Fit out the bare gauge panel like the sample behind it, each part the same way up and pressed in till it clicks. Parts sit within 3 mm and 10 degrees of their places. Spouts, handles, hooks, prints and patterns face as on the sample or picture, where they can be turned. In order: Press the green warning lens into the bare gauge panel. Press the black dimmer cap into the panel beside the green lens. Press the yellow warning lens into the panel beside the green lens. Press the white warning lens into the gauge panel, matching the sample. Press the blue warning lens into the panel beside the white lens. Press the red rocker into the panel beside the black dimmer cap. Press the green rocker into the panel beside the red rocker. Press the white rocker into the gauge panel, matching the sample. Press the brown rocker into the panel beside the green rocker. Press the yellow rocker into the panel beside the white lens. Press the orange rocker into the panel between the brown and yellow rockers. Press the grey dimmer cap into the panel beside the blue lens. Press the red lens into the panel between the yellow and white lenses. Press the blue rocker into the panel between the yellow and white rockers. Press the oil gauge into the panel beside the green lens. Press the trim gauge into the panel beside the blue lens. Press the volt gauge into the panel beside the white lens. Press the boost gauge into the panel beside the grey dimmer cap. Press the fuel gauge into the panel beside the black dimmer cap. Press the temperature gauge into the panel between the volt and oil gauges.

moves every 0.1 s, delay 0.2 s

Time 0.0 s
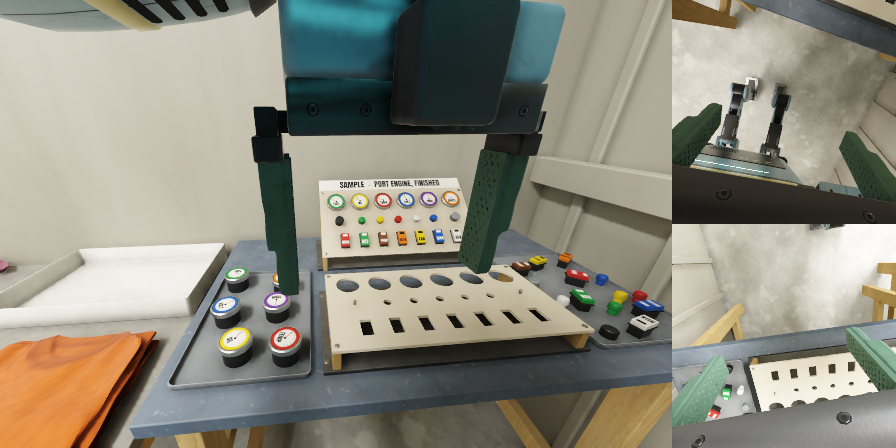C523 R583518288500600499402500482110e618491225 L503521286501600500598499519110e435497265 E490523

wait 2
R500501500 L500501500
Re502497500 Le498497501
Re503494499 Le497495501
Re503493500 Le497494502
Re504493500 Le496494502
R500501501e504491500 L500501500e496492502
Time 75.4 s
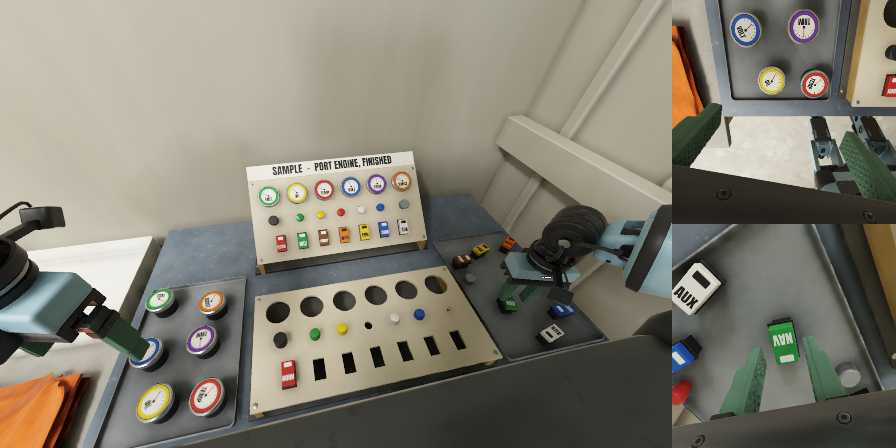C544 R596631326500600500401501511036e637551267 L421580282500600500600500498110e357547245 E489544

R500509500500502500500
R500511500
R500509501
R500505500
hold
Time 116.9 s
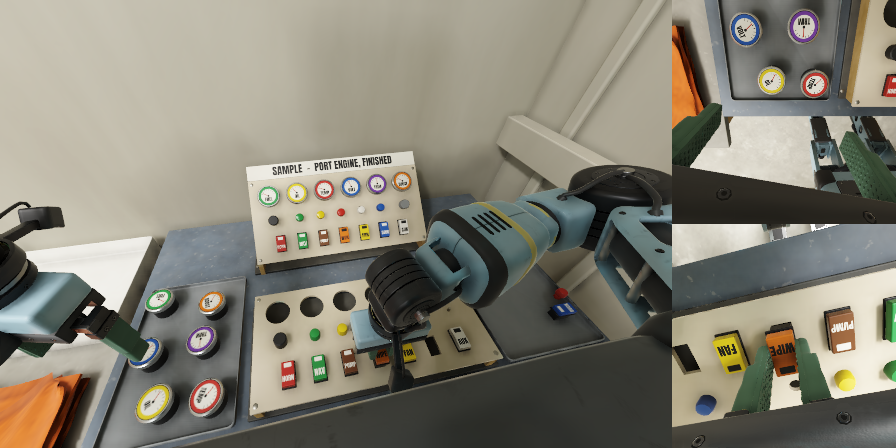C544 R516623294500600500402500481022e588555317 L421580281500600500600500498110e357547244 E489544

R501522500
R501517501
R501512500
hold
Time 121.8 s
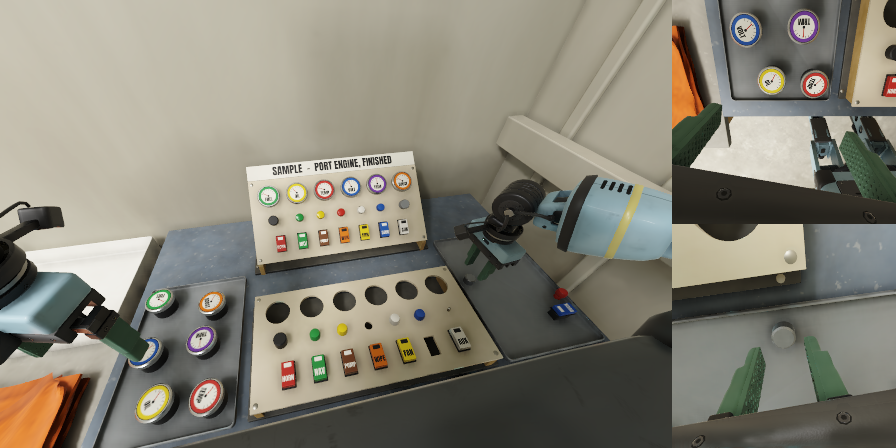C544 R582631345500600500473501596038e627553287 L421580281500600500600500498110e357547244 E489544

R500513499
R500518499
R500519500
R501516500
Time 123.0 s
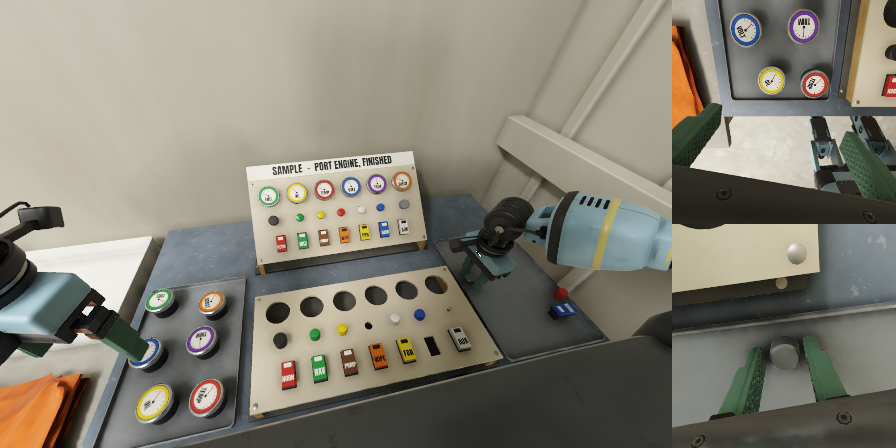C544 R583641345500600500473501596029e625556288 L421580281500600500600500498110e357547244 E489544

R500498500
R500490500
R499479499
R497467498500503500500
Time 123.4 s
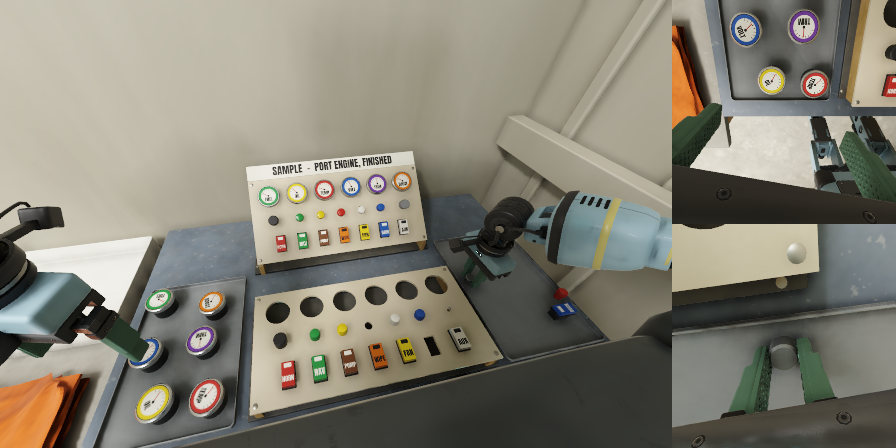C544 R583640345501600499473501596025e625556288 L421580281500600500600500498110e357547244 E489544

R494461494500507500500
R485466485500511500500
R475475474500514500500
R469486468500515500500e502494498
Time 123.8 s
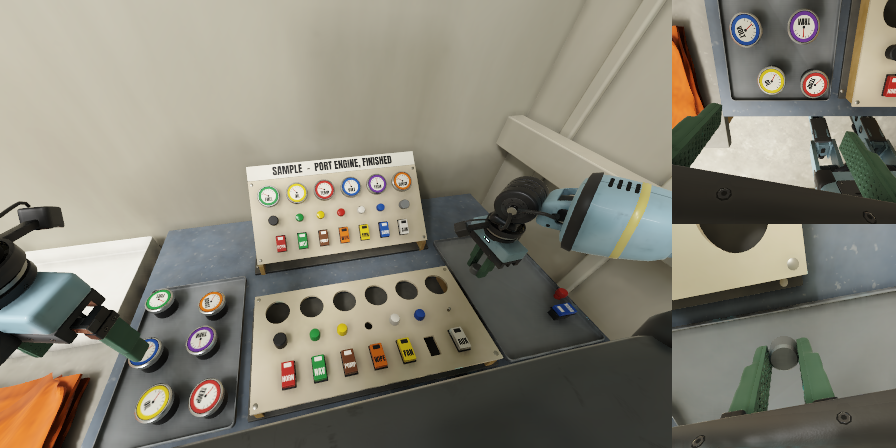C544 R580626343500600500480500598025e628553286 L421580281500600500600500498110e357547244 E489544

R466495466500515501500
R466500467500515501500
R469502469499515500500
R475503474499514500500
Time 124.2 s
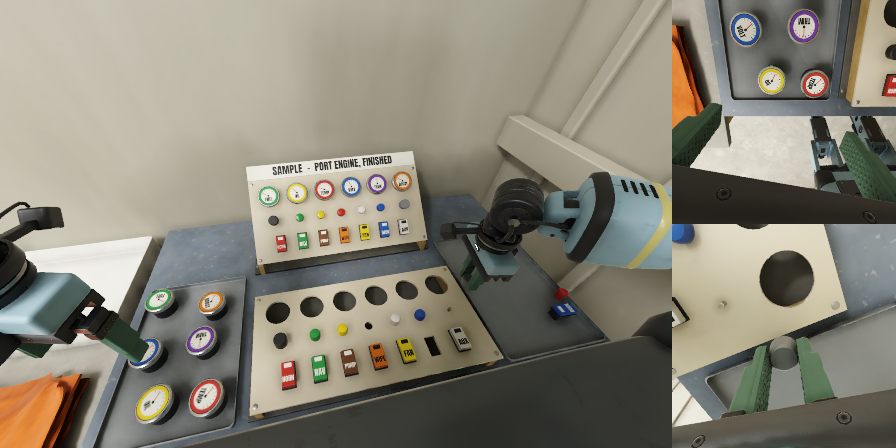C544 R567620328500600501502499600025e629551284 L421580281500600500600500498110e357547244 E489544

R481505481500512501500
R490506489500508501500
R497506497500505500500
R500504500
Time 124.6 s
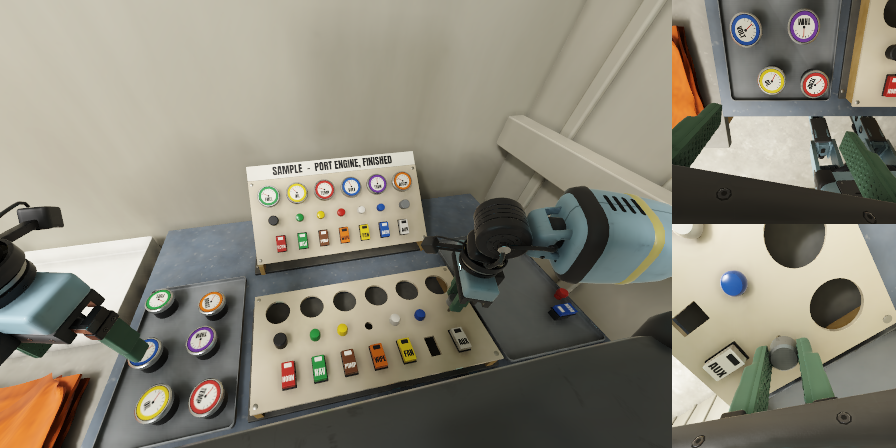C544 R557622318500600500521500598025e626552288 L421580281500600500600500498110e357547244 E489544

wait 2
R500500500
hold
R500503499
R500505499
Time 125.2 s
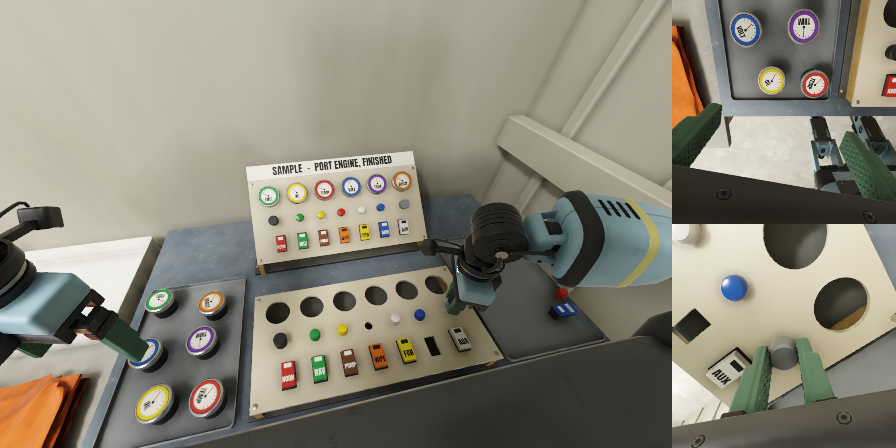C544 R557623318500600500524500597025e626553288 L421580281500600500600500498110e357547244 E489544

R501506499
R501507500
R500513500
R500518500
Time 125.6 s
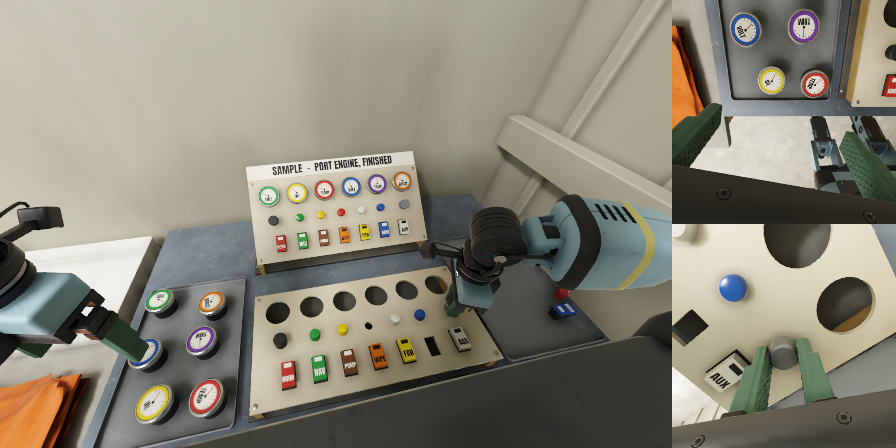C544 R557626318500600500524500597025e626554288 L421580281500600500600500498110e357547244 E489544

R500513500
hold
hold
R500512499
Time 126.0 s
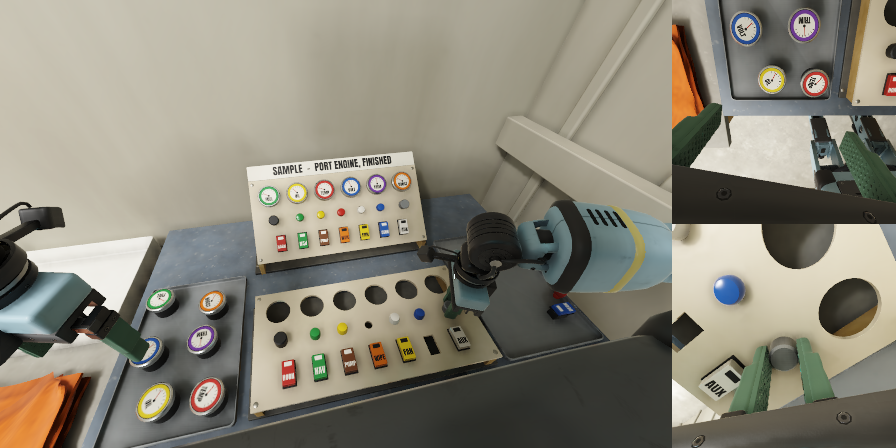C544 R557628319500600501524499597025e625555289 L421581281500600500600500498110e357547245 E489544

R500511499
R500505500
R500500500
R500499500
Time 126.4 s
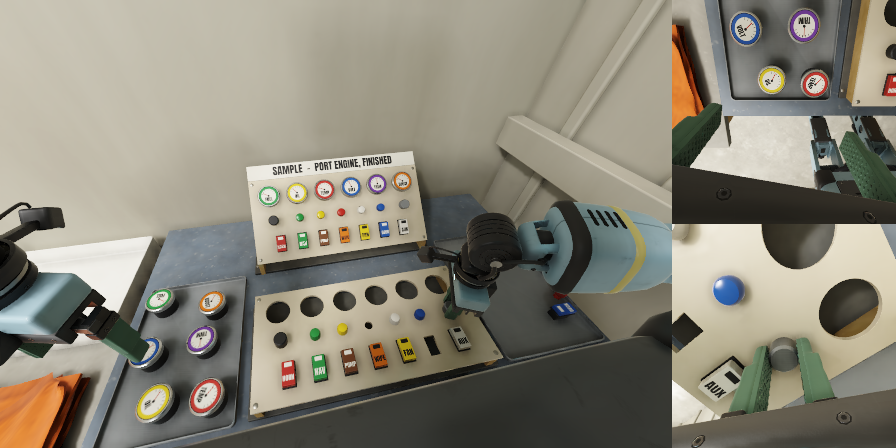C544 R557628318500600501524499597025e625555289 L421580281500600500600500498110e357547245 E489544

hold
hold
hold
R500498500500500500510
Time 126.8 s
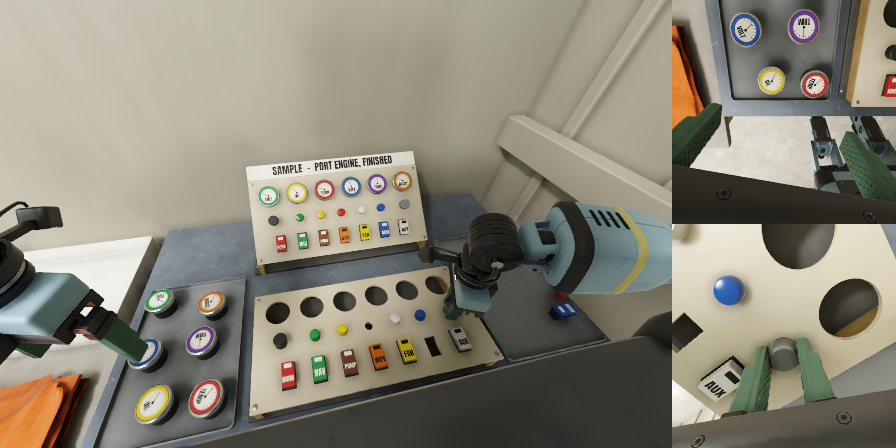C544 R557628318500600500524499597025e625555288 L421580281500600500600500498110e357547244 E489544

hold
hold
hold
R500499500
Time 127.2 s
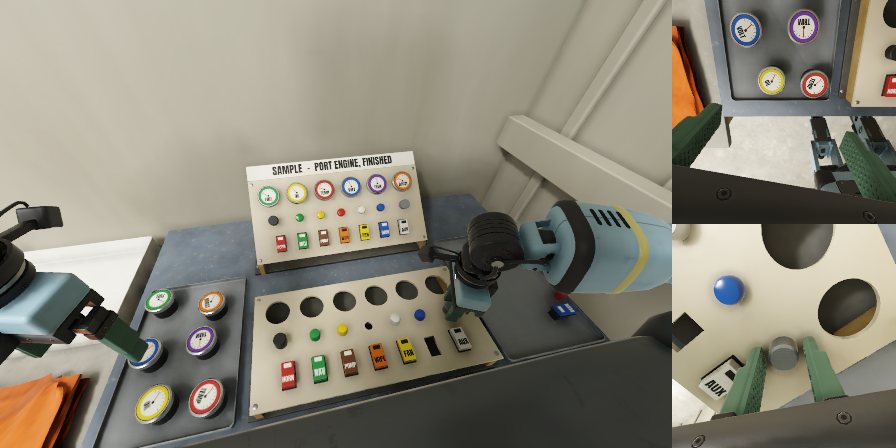C544 R557628318500600501524499597035e625555288 L421580281500600500600500498110e357547244 E489544

R501492500e501493500
R504484501
R519484504
R536490507
R546496508
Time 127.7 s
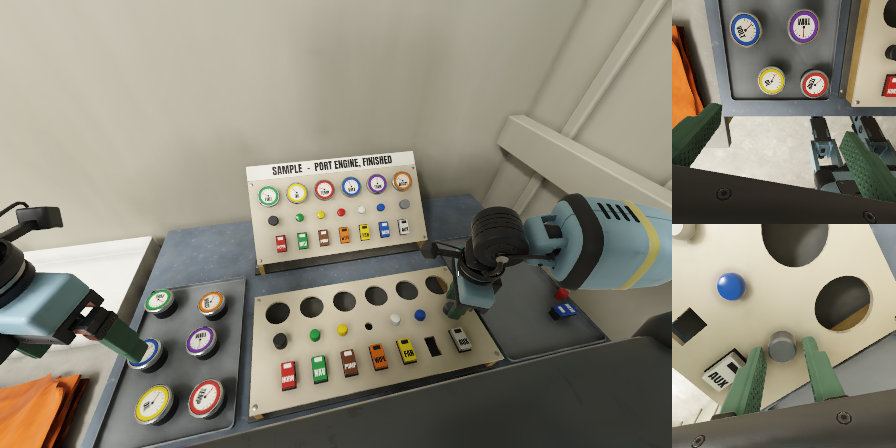C544 R558624318500600501524499597035e626552287 L421580281500600500600500498110e357547244 E489544

R549499509
R549500509
R549500510
R549500510
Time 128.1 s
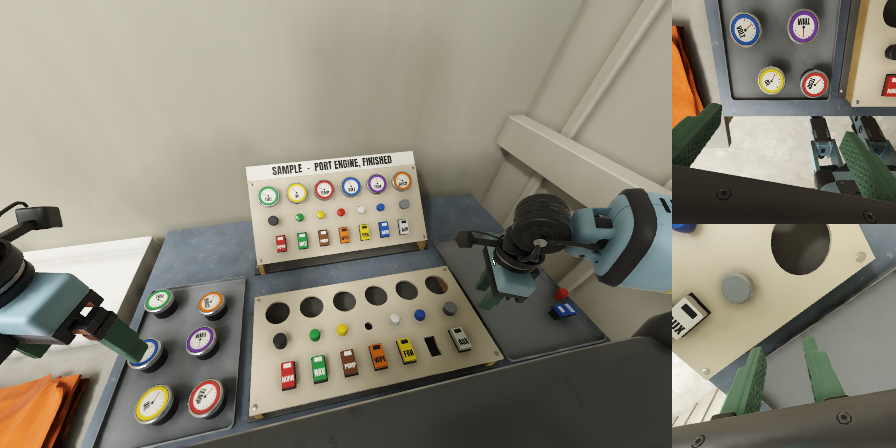C544 R576621321500600500524500597035e634550274 L421580281500600500600500498110e356547244 E489544

R549501509
R549501509499501500500
R549500509
R549500509
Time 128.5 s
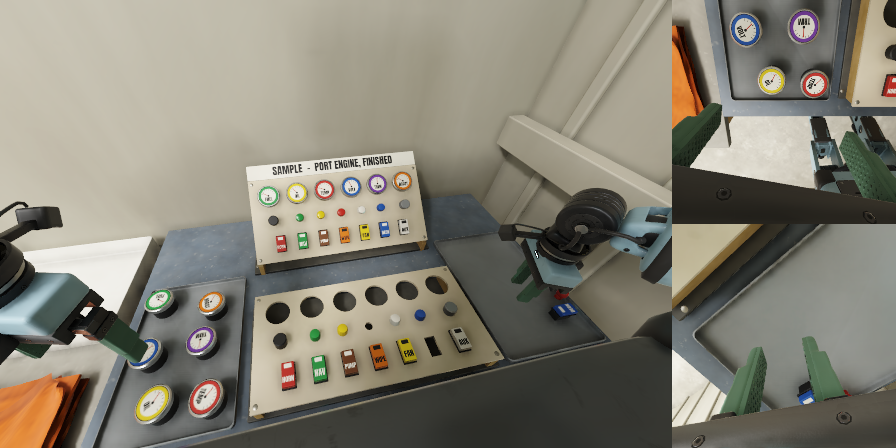C544 R597621325500600500524500597035e638549263 L421580281500600500600500498110e357547244 E489544

R549502509
R547506509
R543511509
R531517506
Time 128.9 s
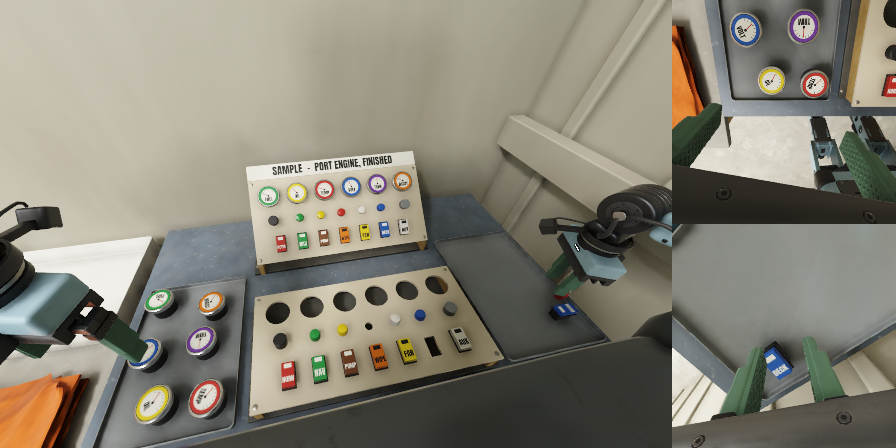C544 R619621329499600499525501597035e640548258 L421580281500600500600500498110e357547244 E489544

R518520504
R508517501
R502511500
R500505500
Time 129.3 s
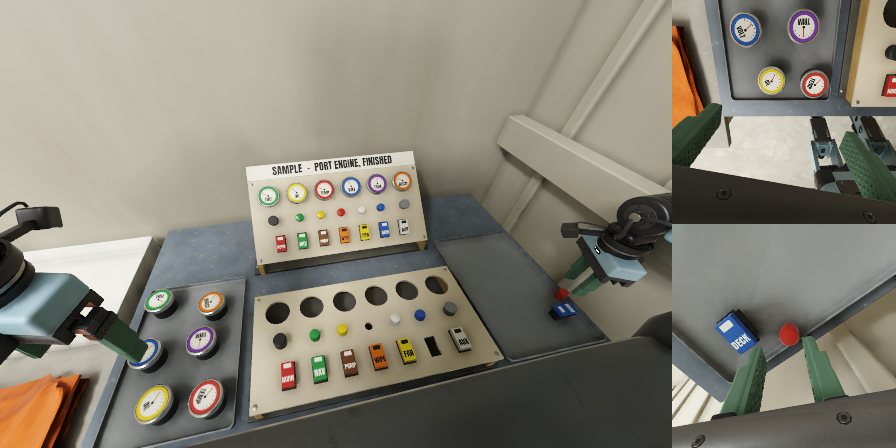C544 R633628332499600499525501597035e639549260 L421580281500600500600500498110e357547244 E489544

hold
hold
R499504502500499500500
R498508503
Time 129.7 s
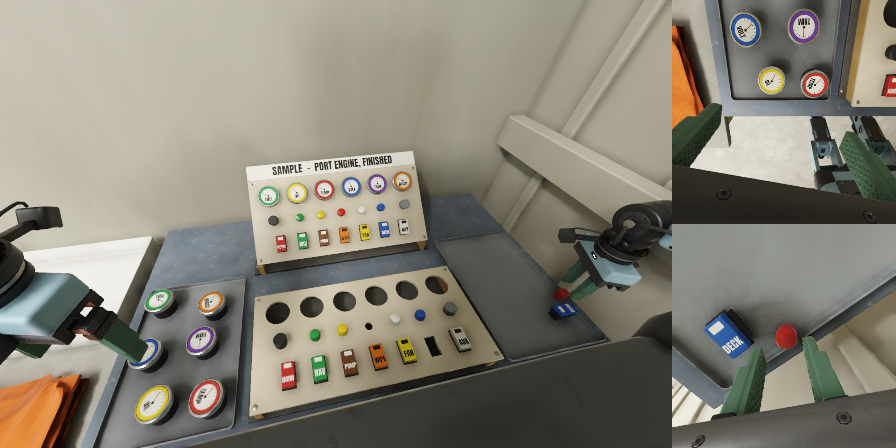C544 R634631332500600500525501597035e639549261 L421580281500600500600500498110e357547244 E489544

R498511502
R500512501
R500511500
R500507500
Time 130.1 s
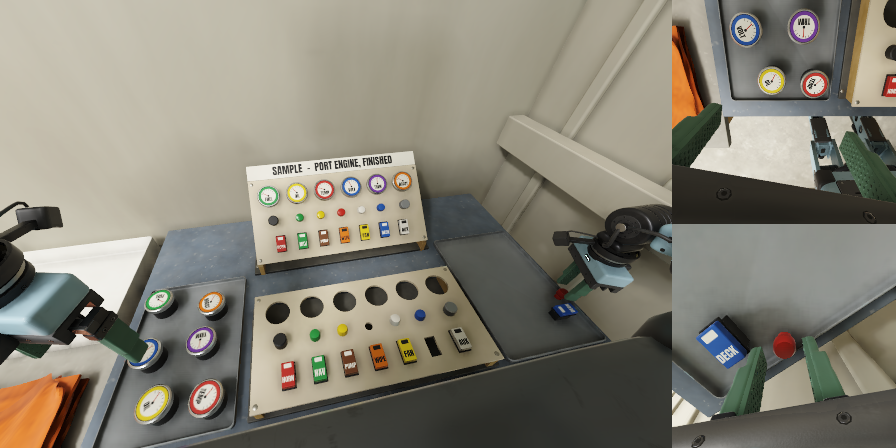C544 R633635333500600499524501597035e638550262 L421580281500600500600500498110e357547244 E489544

R500503500
hold
hold
R500500500500500500473
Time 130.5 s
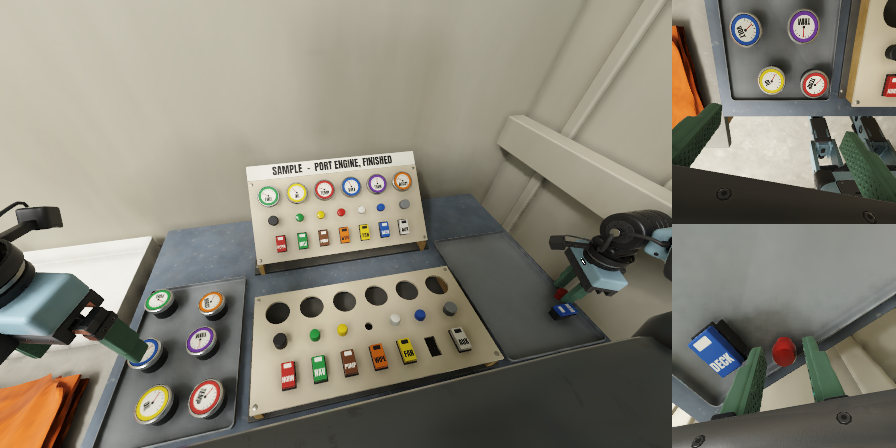C544 R633637333500600499524501597035e638551264 L421580281500600500600500498110e357547244 E489544

hold
hold
hold
R500498500
R500489500
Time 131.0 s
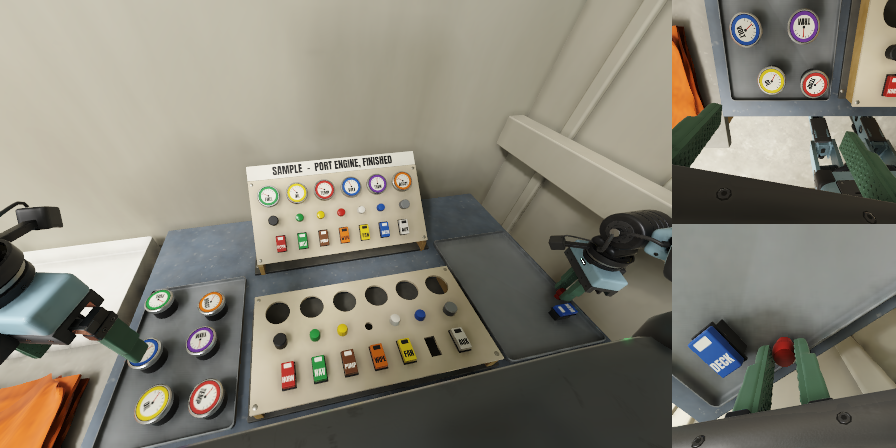C544 R633637333500600499524501597020e638551264 L421580281500600500600500498110e357547244 E489544

R500478500
R495466499
R488459497
R473466495
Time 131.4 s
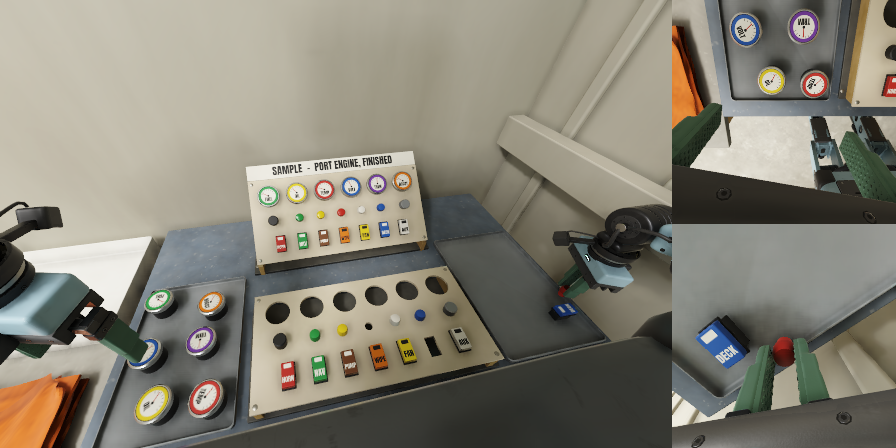C544 R633632333500600500524500597020e638550262 L421580281500600500600500498110e357547244 E489544

R459478492
R450489491
R448496490
R447500490
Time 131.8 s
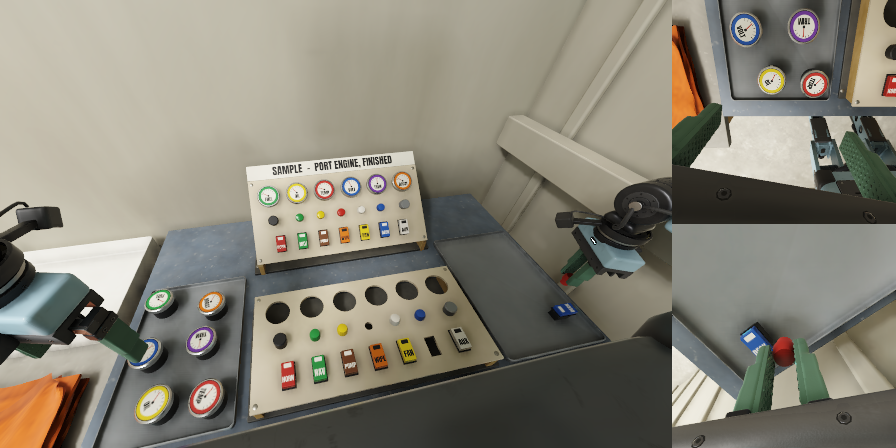C544 R622618331500600500524500597020e639548258 L421580281500600500600500498110e357547244 E489544

R447501490
R448501490
R448500489e494502522
R447500489e491500526
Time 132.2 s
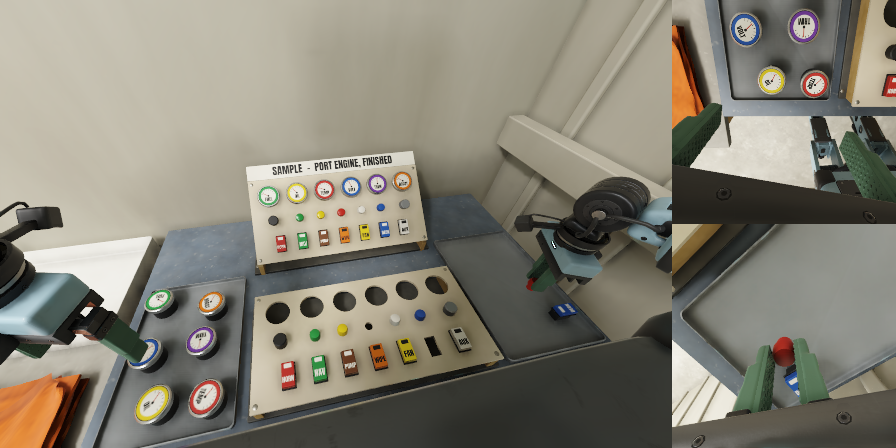C544 R599617326500600500524500597020e638548262 L421580281500600500600500498110e357547244 E489544

R447499491
R448501489
R448500490
R448500490
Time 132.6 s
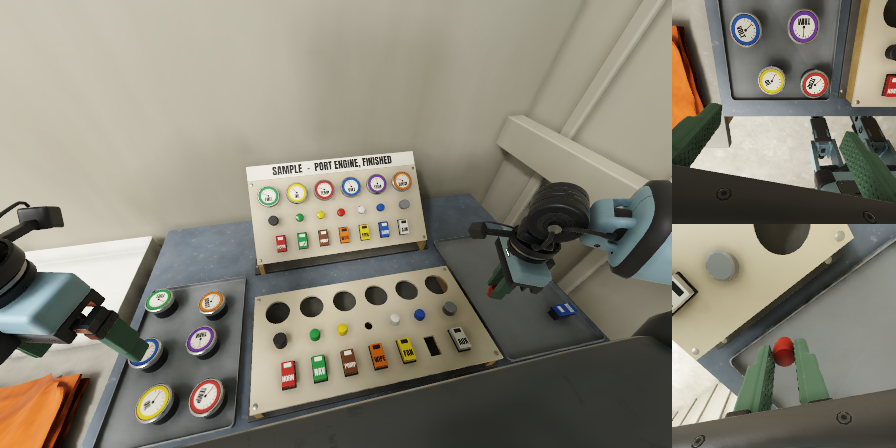C544 R576617322500600500524500597020e634549274 L421580281500600500600500498110e357547245 E489544

R447500490
R447500490e468502540
R448500490e463501540
R448500490e460503538
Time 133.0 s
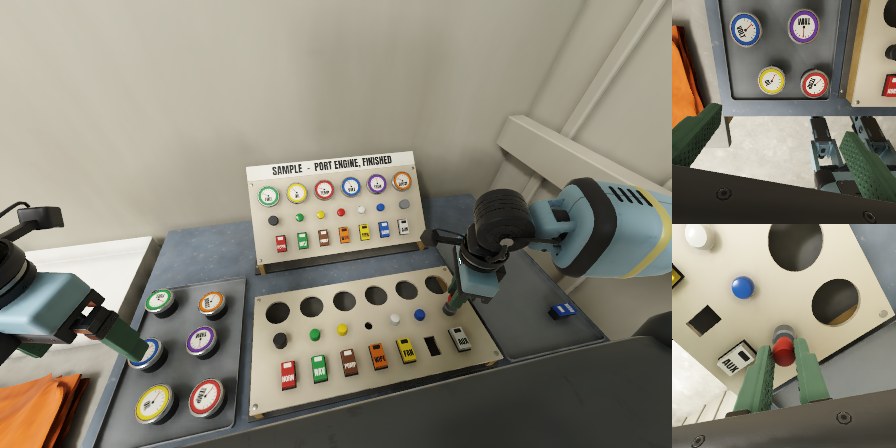C544 R553617318500600499524500597020e624552291 L421580281500600500600500498110e357547244 E489544

R448501488e456505535
R449501489e454505531
R453504491e455506526
R464509493
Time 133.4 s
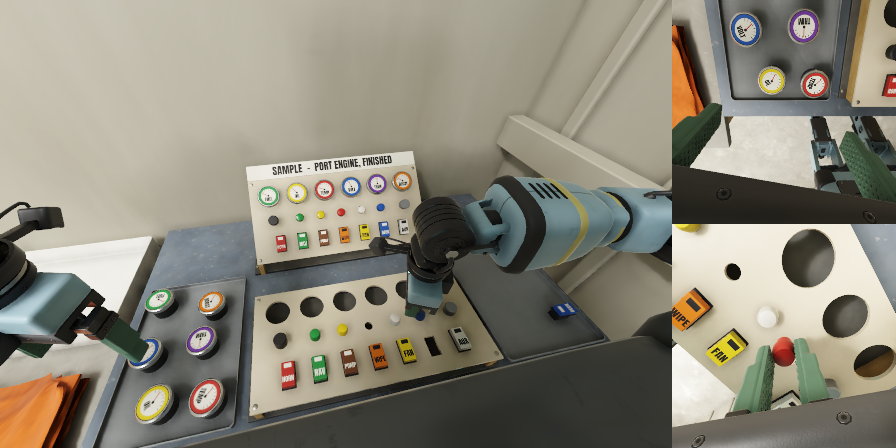C544 R530618313501600499524500597020e606553308 L421580281500600500600500498110e357547244 E489544

R475511495
R487511497
R497508499
R500504500
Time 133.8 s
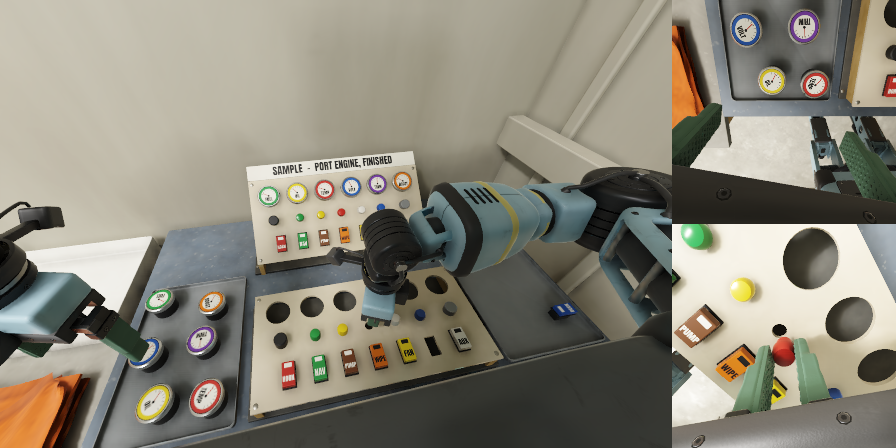C544 R514621310501600499524500597020e589556316 L421580281500600500600500498110e357547244 E489544

hold
R500500500
hold
hold
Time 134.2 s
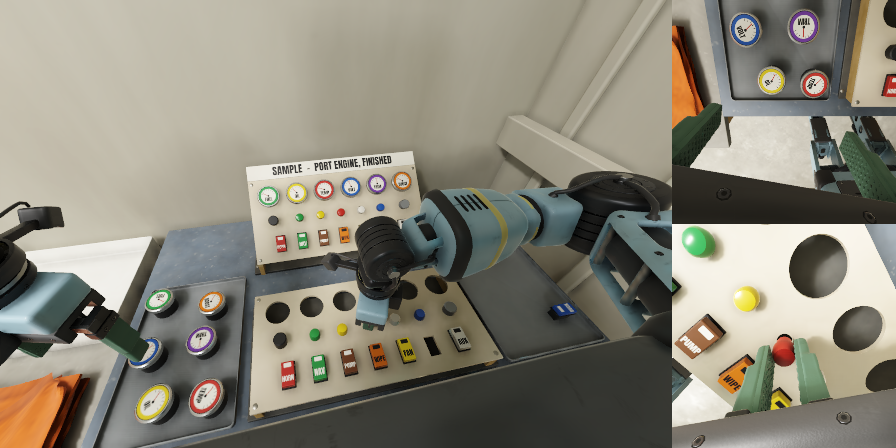C544 R512623309500600499524500597020e588558317 L421580281500600500600500498110e357547244 E489544

R500502500
R500503501
R500505500
R500507500
R500509500
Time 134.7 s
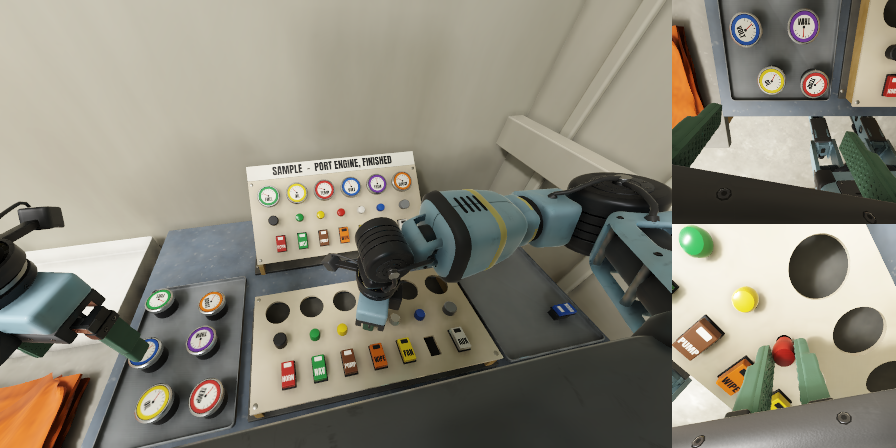C544 R512624310500600499524500597020e588558317 L421580281500600500600500498110e357547244 E489544

R500512500
R500514500
R500513500
R500513500
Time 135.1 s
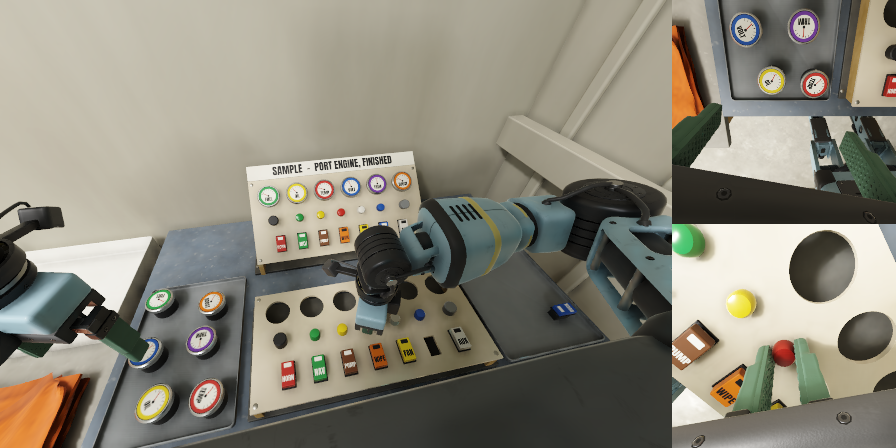C544 R512628310500600499524500597020e588560317 L421580281500600500600500498110e357547245 E489544

R500513500500500500500
hold
hold
R501505500
